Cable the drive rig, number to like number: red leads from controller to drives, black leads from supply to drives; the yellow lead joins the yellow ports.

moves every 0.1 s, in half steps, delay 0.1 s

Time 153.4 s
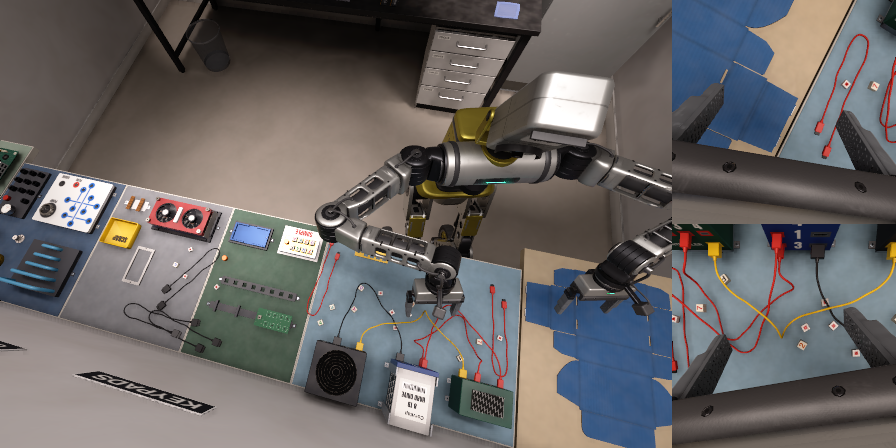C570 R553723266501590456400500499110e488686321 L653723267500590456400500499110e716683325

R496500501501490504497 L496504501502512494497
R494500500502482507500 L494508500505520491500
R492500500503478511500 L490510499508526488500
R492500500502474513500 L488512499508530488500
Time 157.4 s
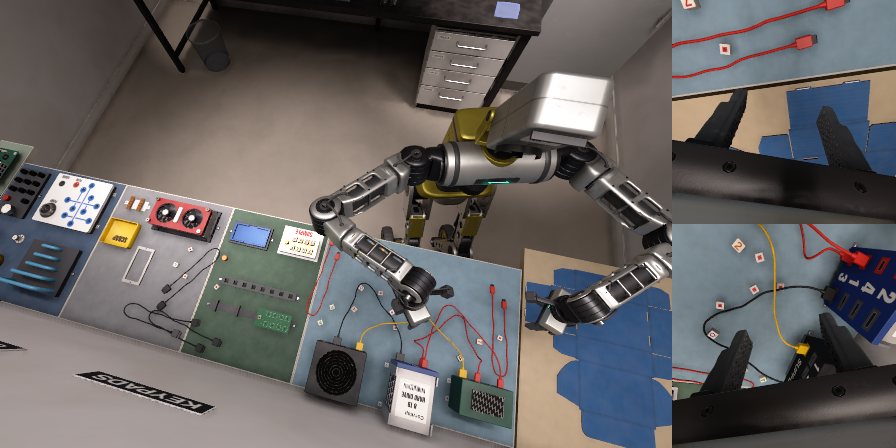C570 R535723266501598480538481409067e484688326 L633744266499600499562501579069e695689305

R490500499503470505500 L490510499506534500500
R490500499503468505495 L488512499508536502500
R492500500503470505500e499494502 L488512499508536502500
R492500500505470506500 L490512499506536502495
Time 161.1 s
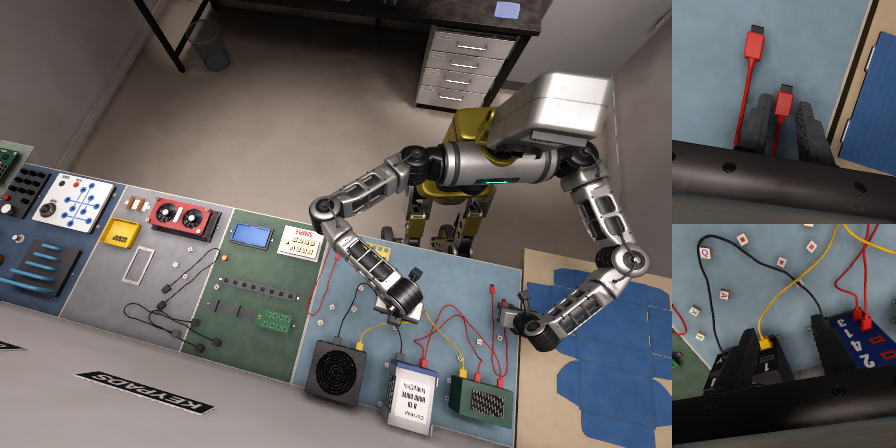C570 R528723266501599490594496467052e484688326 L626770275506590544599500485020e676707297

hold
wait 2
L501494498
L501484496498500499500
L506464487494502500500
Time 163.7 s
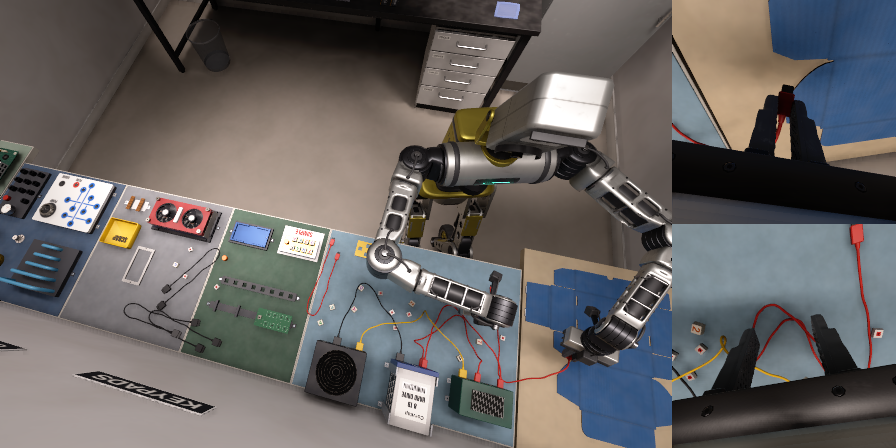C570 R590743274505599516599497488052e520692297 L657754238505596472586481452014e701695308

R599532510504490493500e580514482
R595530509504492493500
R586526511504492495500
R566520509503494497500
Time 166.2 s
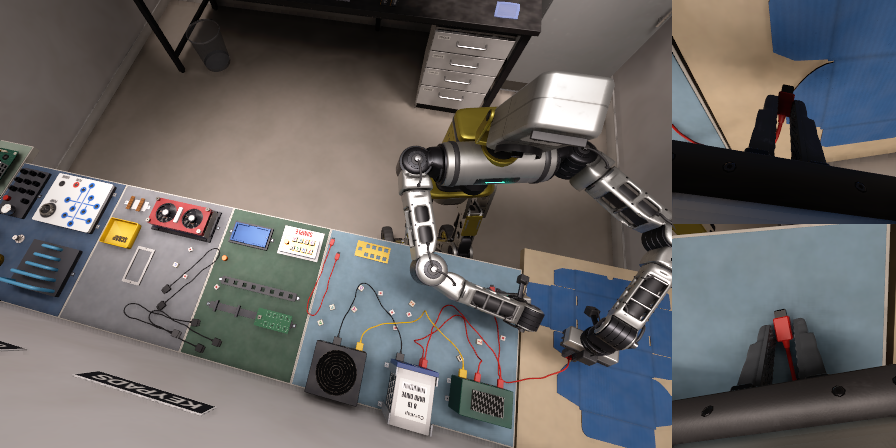C570 R618770287503590544600500494014e552711294 L657754238505596472586481452014e701695308

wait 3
R498496499 L500498500
R499484498499502502500 L498494499499498502500
R496458493496508501500 L497478497501490504500
R493436488491514504500 L495460496501484504500
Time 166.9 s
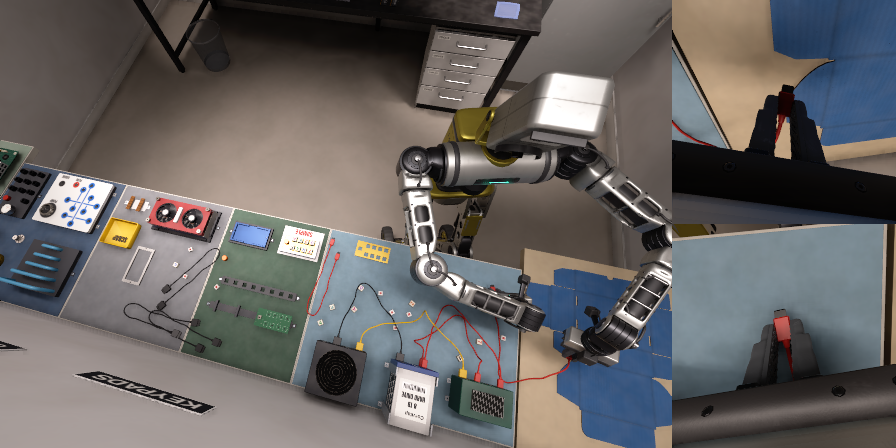C570 R618767287503590543600501492014e552710294 L657753238505596472587482453014e701695308

R487418480488520507500 L490440493502476507500
R485406475486524506500e477436493 L488426490502470509500
R483402472484528506500 L488420490502466509500
R483406472482530505500 L486422490502466509500
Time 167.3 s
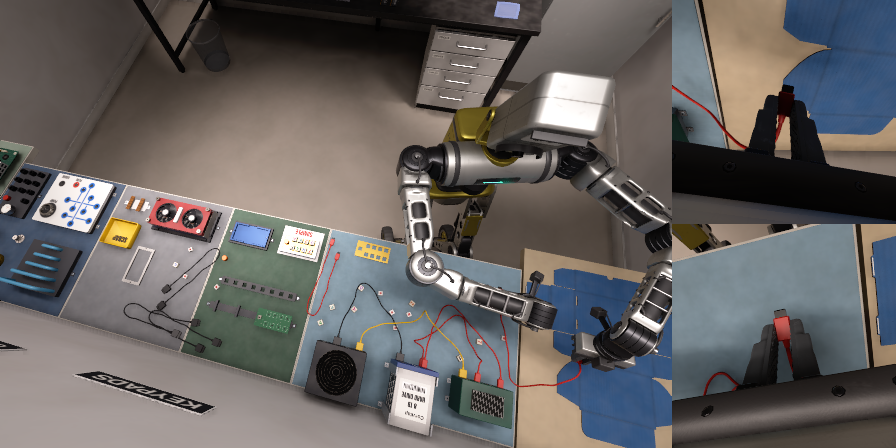C570 R615748282505594533597503476014e546700293 L655739236504596474595488471014e698690307

R480418469482530505500 L484434489502466509500
R477430464482530503500e473448507 L483444487502466509500
R476440462483530501500 L482454484502466509500
R474448459483530501500 L480460484500464508500
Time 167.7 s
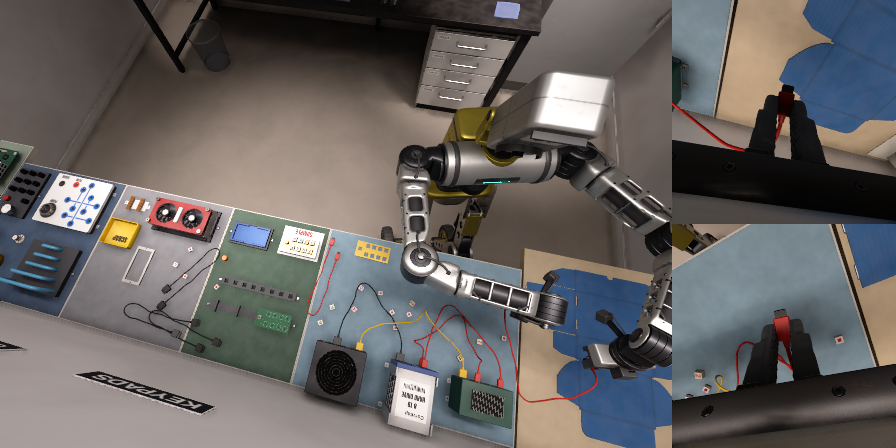C570 R610731275508598518589501454014e541687293 L652725233504597477600495497014e692684304

R473452459484530499500 L480464484500464508500
R473452457484530499500 L480464484500466508500e464478489
R473450457484530499500 L480462484502466509500e459474490
R473450459484530497500 L480464484502466509500
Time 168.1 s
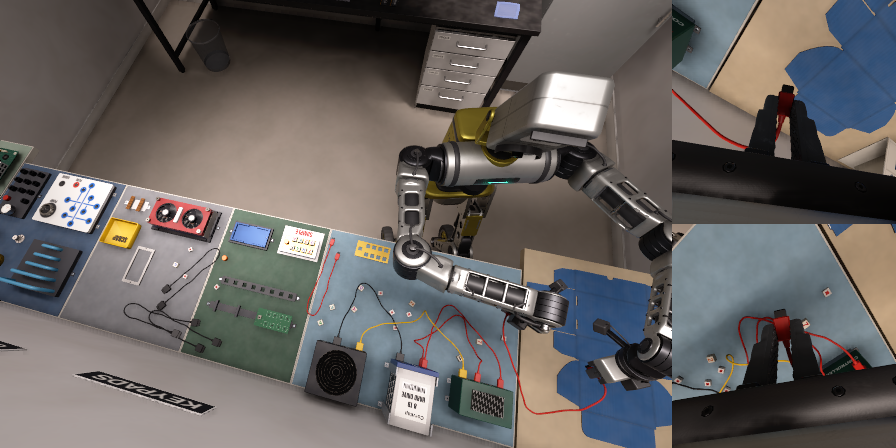C570 R604720266511599503576494435014e535680295 L647717230504598478597501524014e684680301

R473452459485530496500 L480464484500464508500
R474454461485530494500 L480466484500464508500
R476460468487530494500 L484470491500466508500
R479470479491530495500 L487478500498466508500
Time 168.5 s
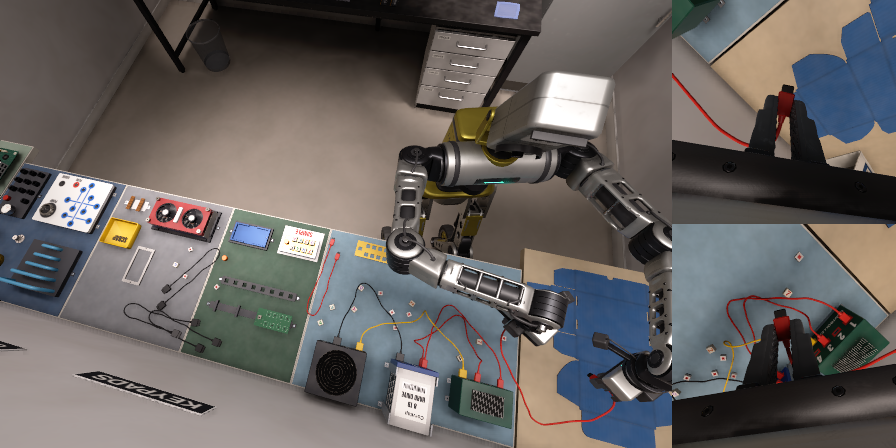C570 R598710257514598489558483421014e531675297 L643709226503598480587507549014e674676299

R484482491495530496500e485484510 L493488510498466508500
R489494503497530497500e487484509 L494494519498466508500
R488498507499530498500 L496496522495466509500
R488496507501528498500 L498496522495464509500
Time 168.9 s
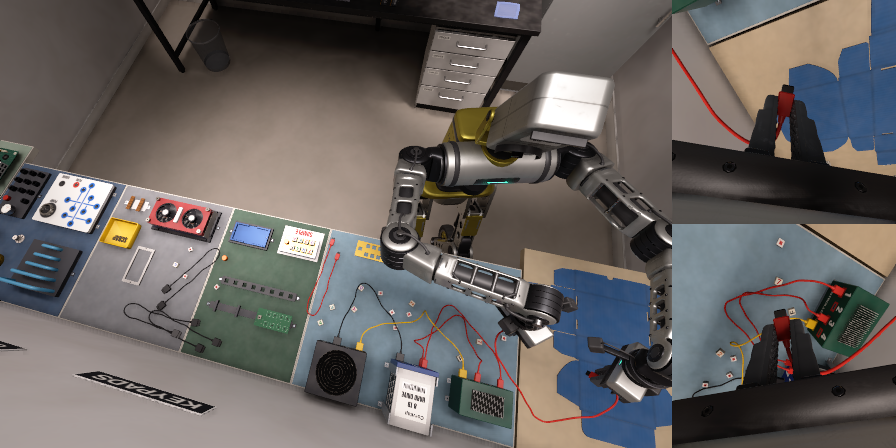C570 R595706256513598482538478410014e527671299 L641706229503598479571513570014e674675299

R488496507501528496500 L498498520495464509500
R488498507499530496500 L496498520495466509500e524494509
R488498507499530496500 L496498522497466510500e522492511
R490496507499526496500 L496496522497468510500
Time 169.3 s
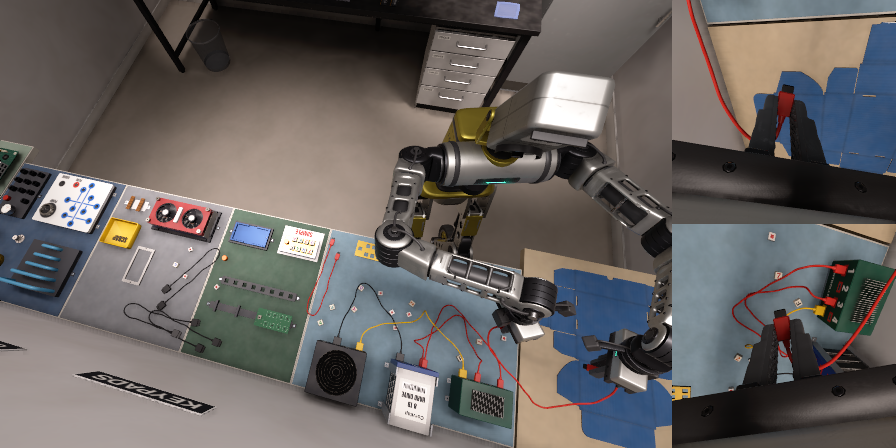C570 R592706257512597479516477404014e524670301 L640706234502597475549520585014e680674301

R494498505501516498500 L498498514498480506500
R498500501
hold
hold
hold
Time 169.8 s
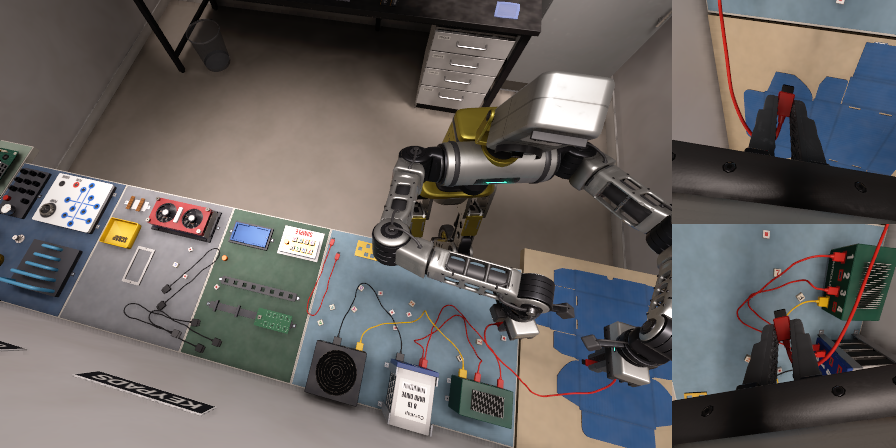C570 R591705258511597478506477403014e522670302 L640705236502597475537523590014e683674303

hold
L501502498
L499502498
hold
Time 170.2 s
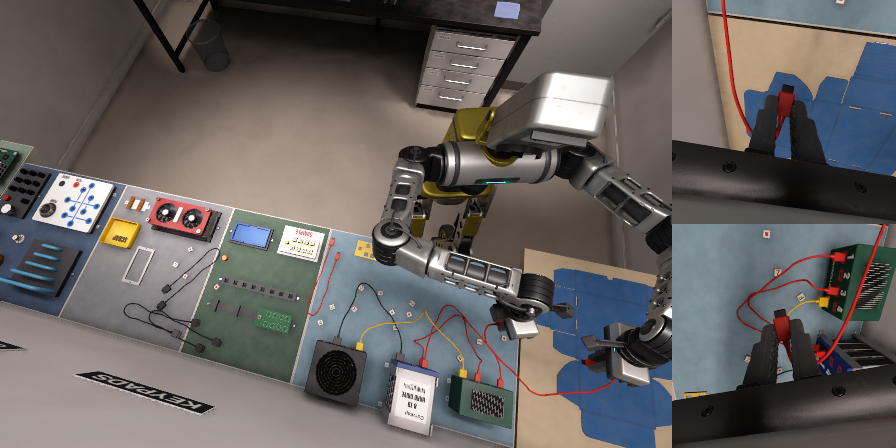C570 R591705258511597478506477403014e522670302 L640705236502597475537523590014e683674303

hold
hold
R495498503499514498500 L499498510499484504500
R490496505499526496500 L499496518496470507500
R488496507500528494500 L498494522495466511500
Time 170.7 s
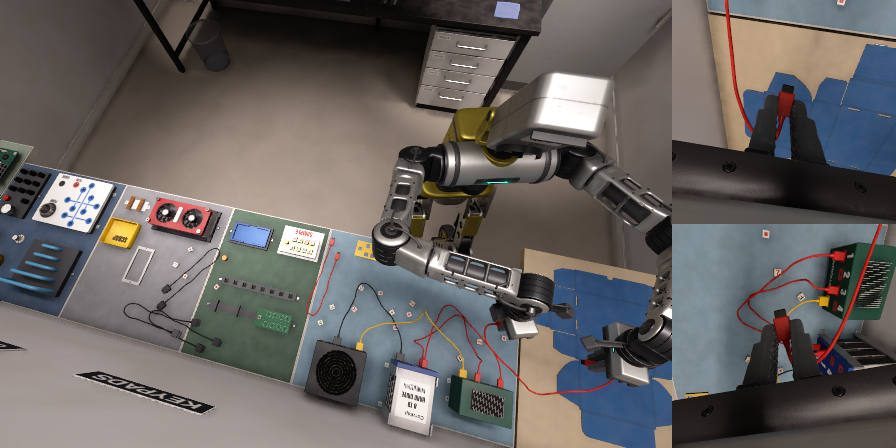C570 R591705258511597477502477403014e522670302 L639706236502597475533523592014e683674303

R488496507498528493500 L496496522495466511500
R488496507497530495500 L496498522497466512500
R487496509499530496500 L496496522497466510500
R488498507500528494500e486490511 L498496522497466512500
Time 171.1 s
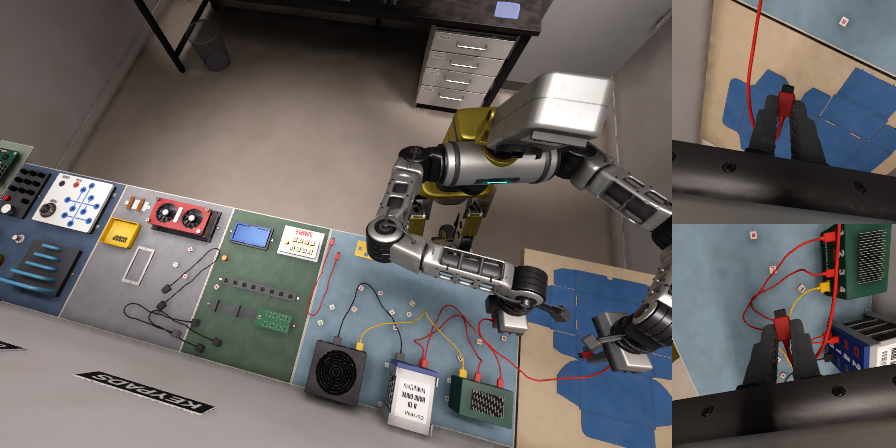C570 R588704260510596474480476405014e519669303 L639705241502596471506529596014e688674304

R488498507498528493500 L496496522497466512500
R488496507498530493500 L496496522497466512500e514492510
R488496507500528494500 L496496522497466512500
R488496507500528494500 L498498520497466512500
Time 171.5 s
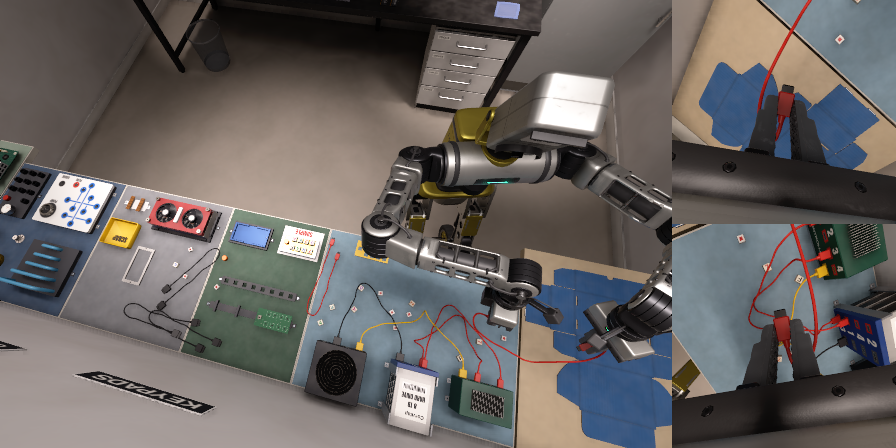C570 R585704262508595471458477412014e516667305 L638704246501595469479531593014e691673306

R488498507498528493500 L498498520497466512500
R488498507498528493500 L496496522496466513500
R488496507498528493500 L496496522496466513500
R488496507498528493500 L496498522497466512500
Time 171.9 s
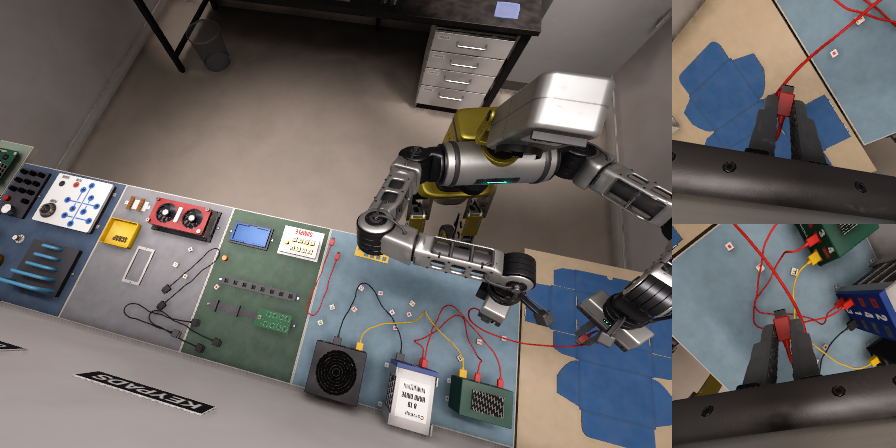C570 R583703263507595468439478424014e513666307 L637703251501594466453530583014e694673308

R488496507498528491500 L498498522497468512500
R488496507496528491500 L498496522496468513500
R490496507496528491500 L496496522496466513500
R490496507498528491500 L496496522496466513500
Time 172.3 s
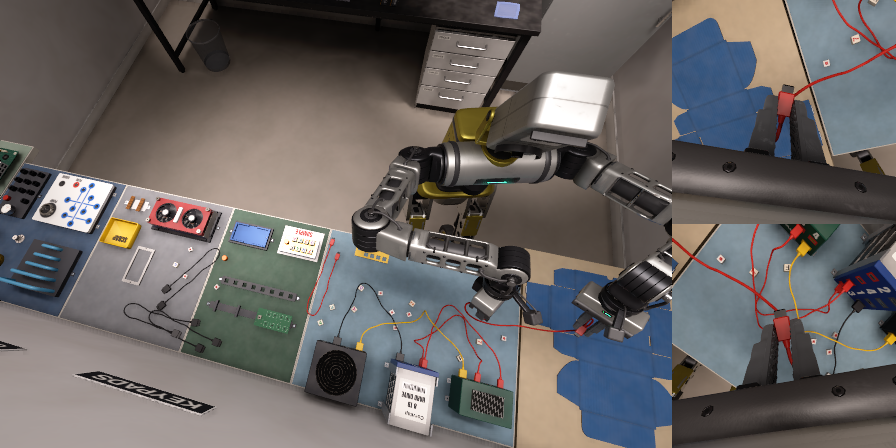C570 R580702265506593465423482439014e511666309 L637702256501593464431527567014e696673309

R488496507498528491500 L496496520496468513500e510494509
R488496507496528491500 L496496522496468515500e509490511
R488498507496528491500e488490513 L496496522496466515500
R488498507496528491500 L498498522498468514500
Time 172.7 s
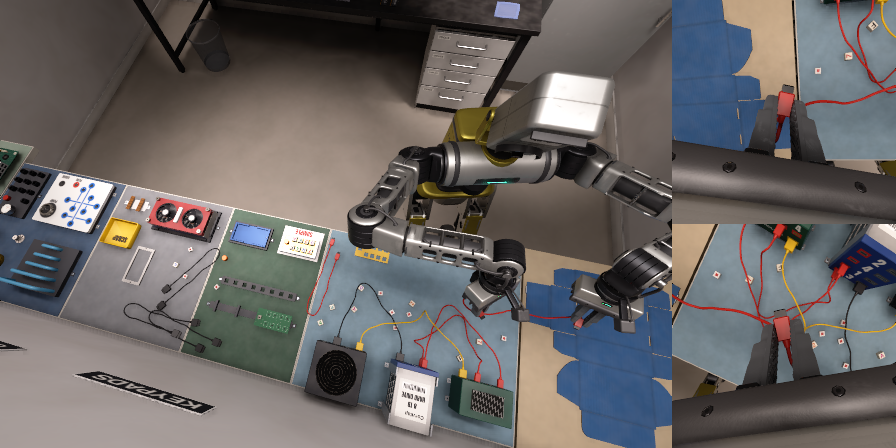C570 R577701266504592462410486458014e508665311 L636701260501592461414521547014e698672311

R488496507496528491500 L498498522498468514500
R488496507498526491500 L496496522496468515500
R488496507496526491500 L496496520496468515500
R490496507497526489500 L496496520497468516500
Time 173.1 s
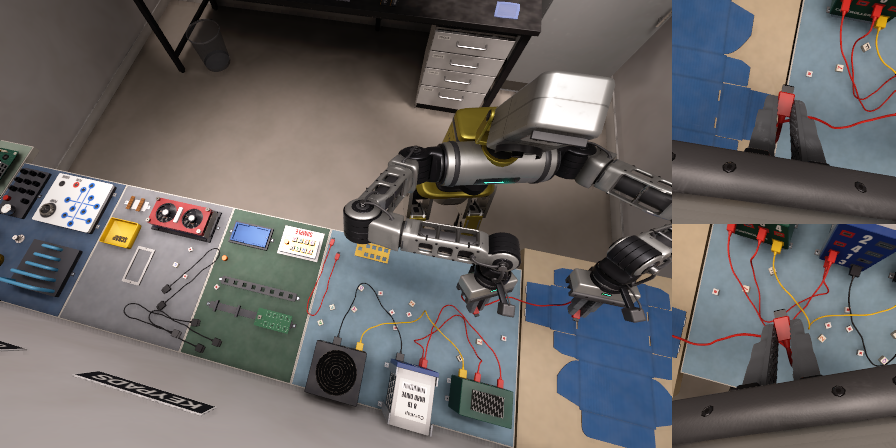C570 R575701268502591459403492478014e506664313 L635701265501591458403511523014e699671313

R490498507496524491500 L496496520498470514500
R492498506498518493500 L497498516497478510500
R493498502499512496500 L499500510498486506500
R498500501501506498500 L501500504499492504500
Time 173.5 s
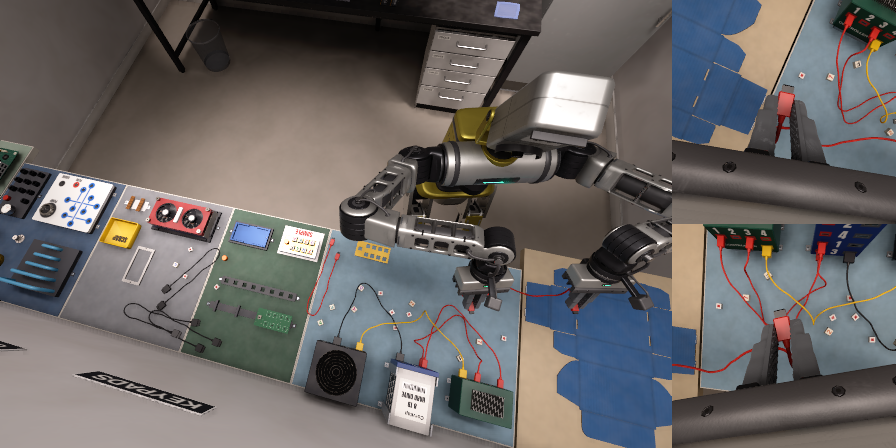C570 R572700269501590456400499496014e504664315 L634700269501590456400502502014e700671314

R500500500500502500500 L500500500
hold
hold
B500500499
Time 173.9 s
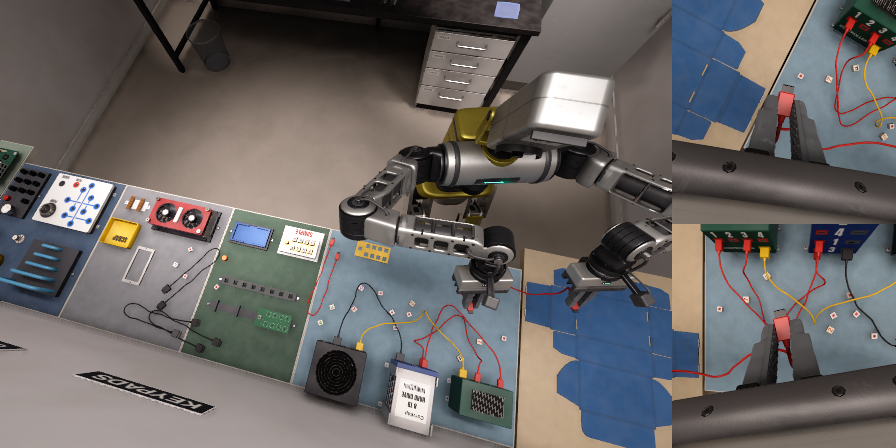C570 R572700269501590456400500498014e504664315 L634700270501590456400500498014e700671314

B500500489
B500500473
R496500501 B500500456
L496500501 B500500445
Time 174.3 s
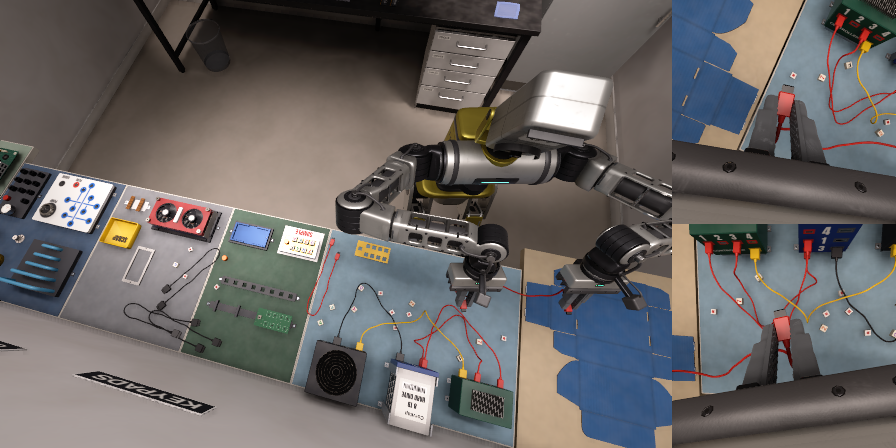C570 R566700271498590456400500504014e502664318 L628700268498590456400500504014e698671310

B500500442
B500500446
B500500457
B500500474
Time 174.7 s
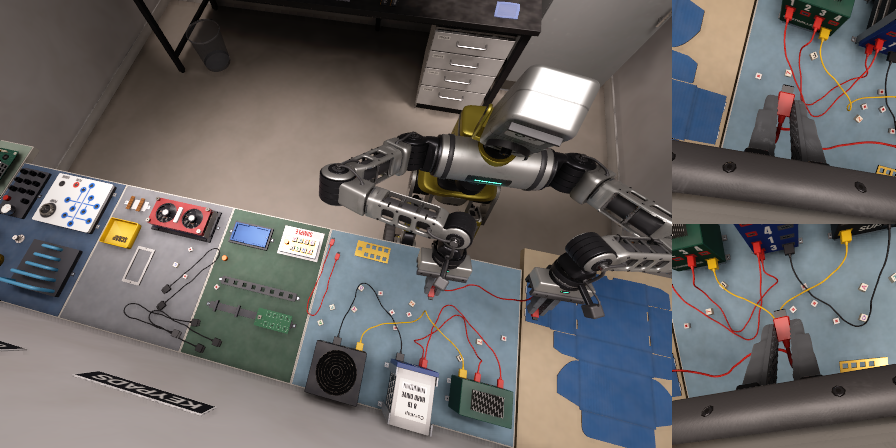C570 R548700279491590457402500520014e492664336 L608700265491590457402500521014e684671295

L502500499
R502500499 L504500499
hold
hold
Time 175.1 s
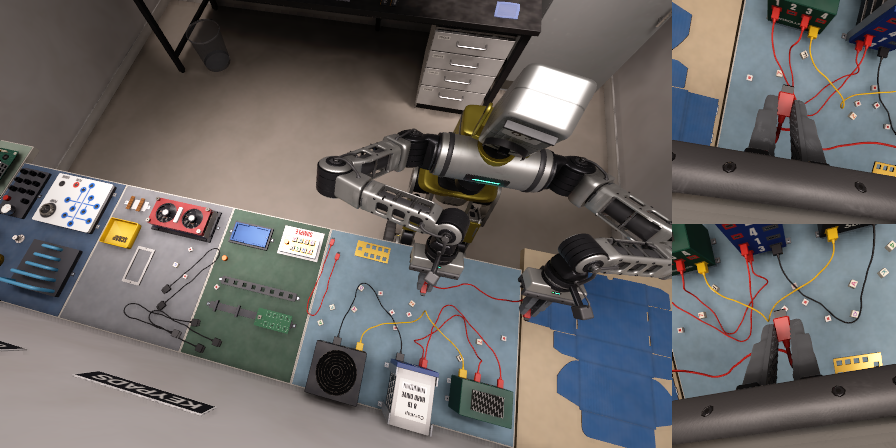C570 R545700280490590457403500523014e490664341 L606700265490590457403500523014e680671291

hold
R503512488 L498512491
R506526473 L495526480
R510544451 L492548464
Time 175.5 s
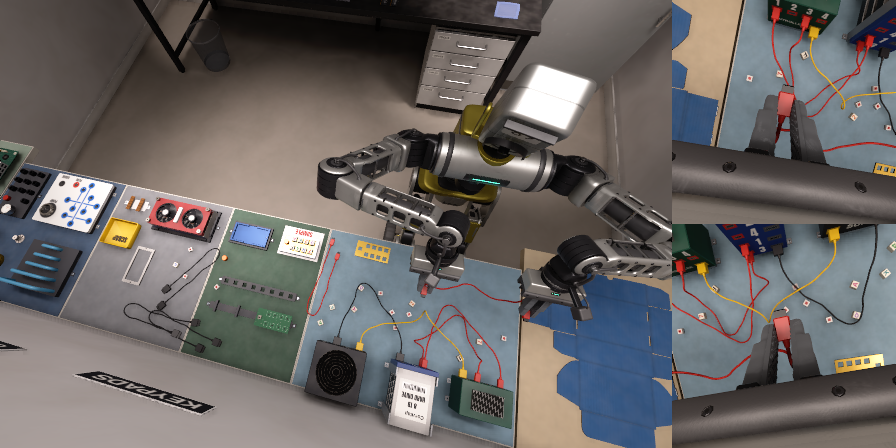C570 R546702279490590457403500523014e491664340 L605702264490590457403500523014e681671291

R515560436 L487562452
R517570428 L485572446
R518572424498502499500 L485574444500502500500
R518572424e537532452 L485574444
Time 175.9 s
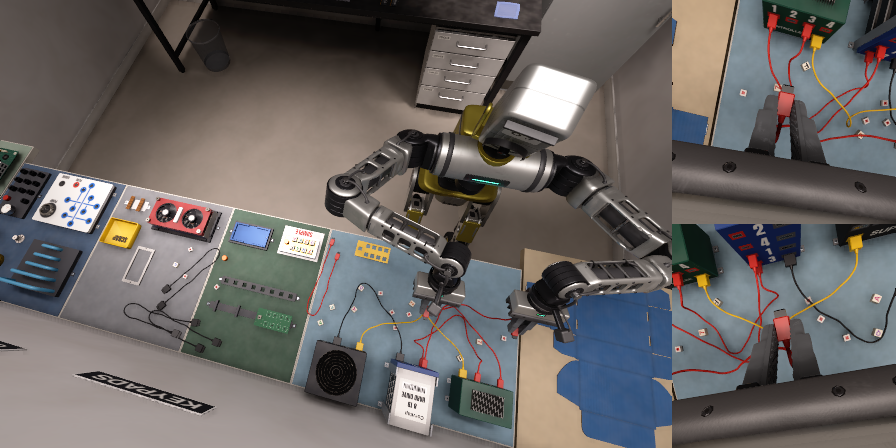C570 R549715264489590458403500524014e496669332 L603716253490590457403500523014e679678288

R518572424e540532455 L487574444
R516572423e542536456 L487572446e482530489
R515568427e543538459 L487568450e482528491
R509556440 L490550462e484524491
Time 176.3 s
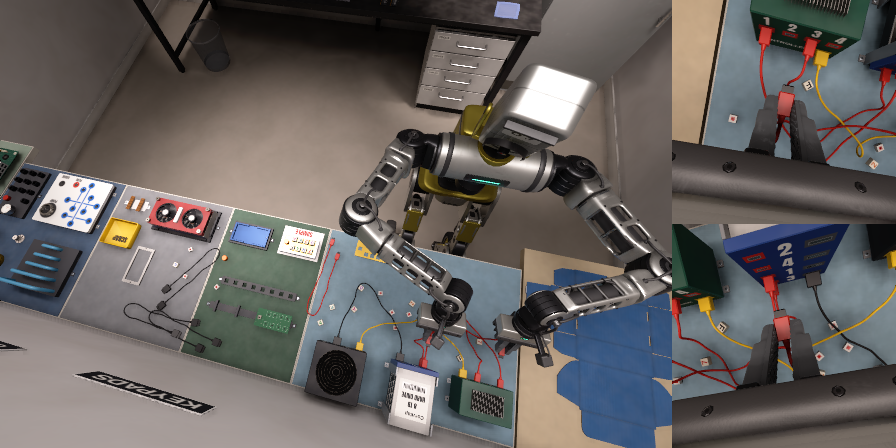C570 R552731248489590458403500524014e504677321 L599732241490590458403500524014e675686285

R505542454 L493532475e487518494
R500528465 L497514489e496506499
R497520474
R497510482
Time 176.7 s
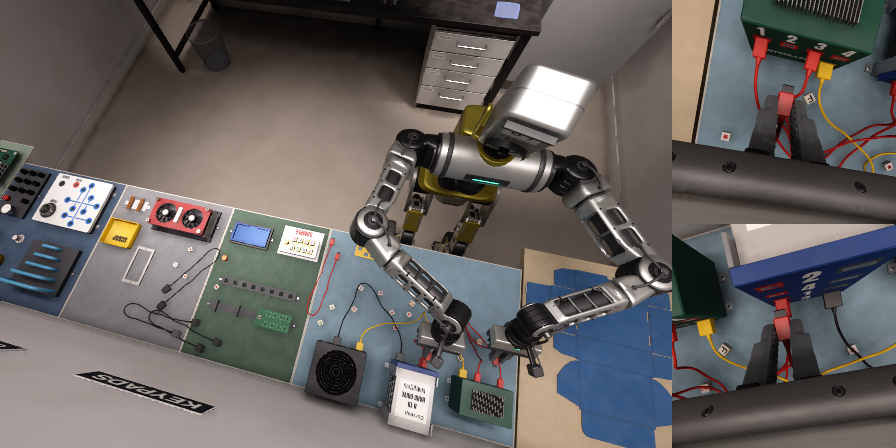C570 R553740238489590457403500524014e511683316 L598739237490590457403500524014e672690284

R496506491 L499498502500502500500
R499502496
hold
R500500500
hold
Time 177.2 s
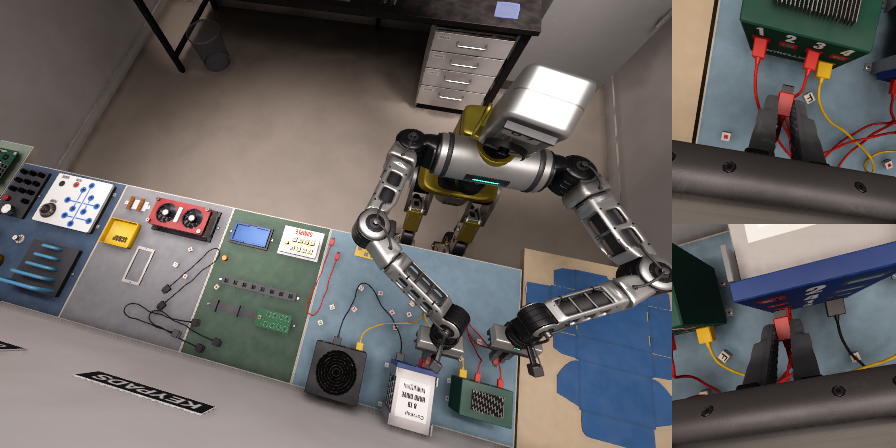C570 R552741236489590457403500524014e512685315 L598738237489590457403500525014e672690284

hold
R501502498500502500500
R499502496
R498502493
R498502491
R498502485498500501500
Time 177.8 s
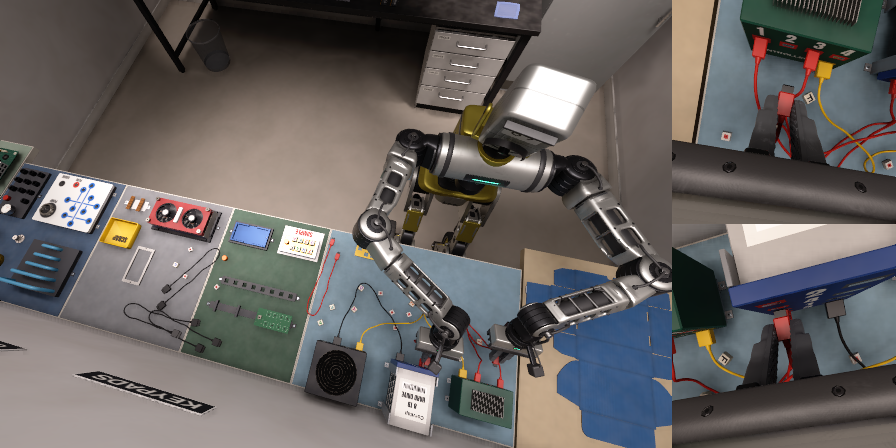C570 R552741235489590457403500525014e513685315 L598738237489590457403500525014e672690284

R495500480495500503500
R493500475493500502500
R491500472
R492500477494500500500
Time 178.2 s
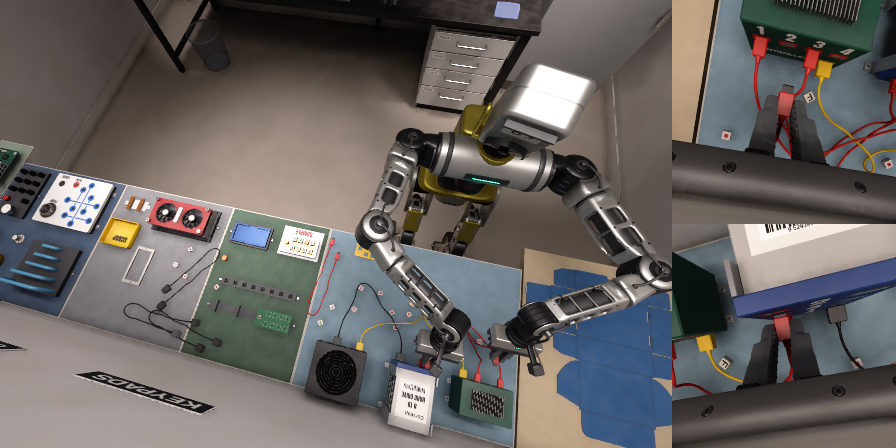C570 R552742233488589457403499525014e515686314 L598738237489590457403500525014e672690284

L499504496
hold
hold
R491500474491500502500
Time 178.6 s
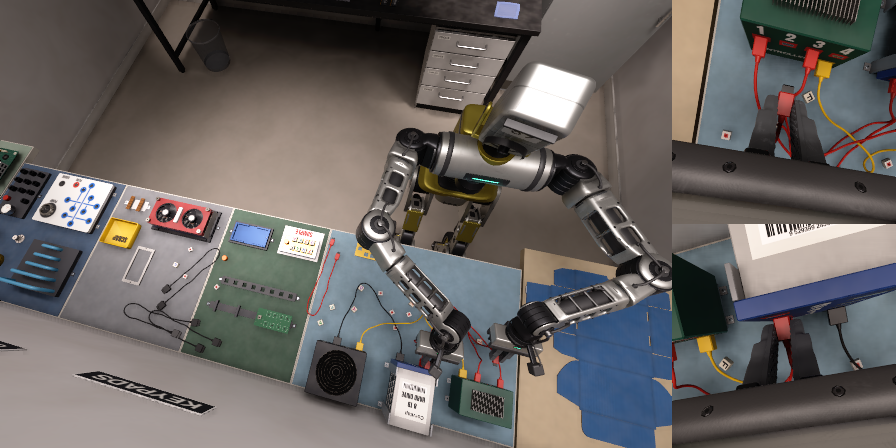C570 R552742233489590457403499525014e515686314 L598738237489590457403500525014e672690284

R490500470
hold
R490502470489502501500
hold
hold
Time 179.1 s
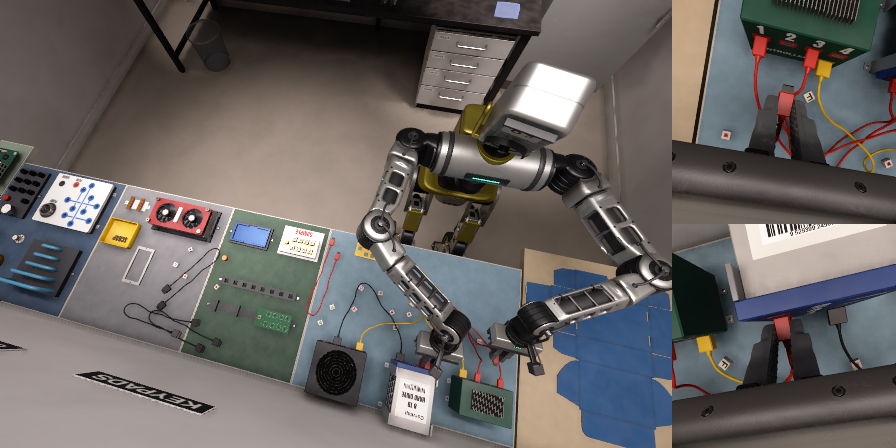C570 R552742233488590457403499524014e515687313 L598738237489590457403500525014e672690284

R492500477494502500500
R494500486
R496500493496502499500
R498500499501500498500
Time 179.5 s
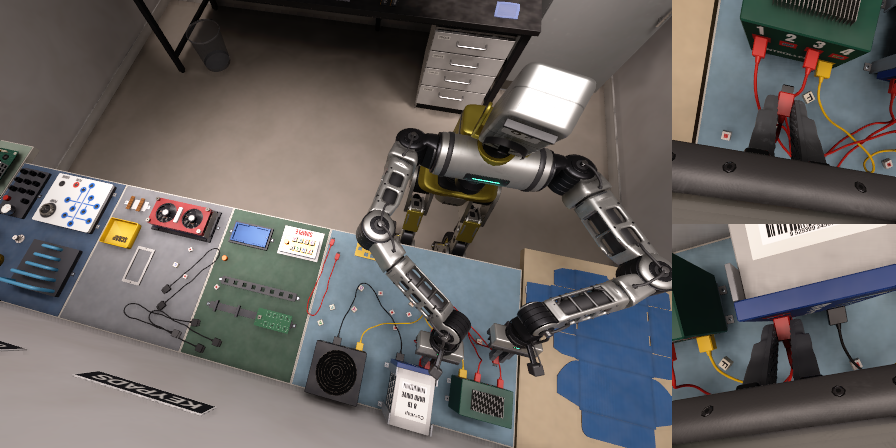C570 R552742233488590457403499525014e515686314 L598738237489590457403500525014e672690284

R500500500
hold
hold
R499500502500502500510
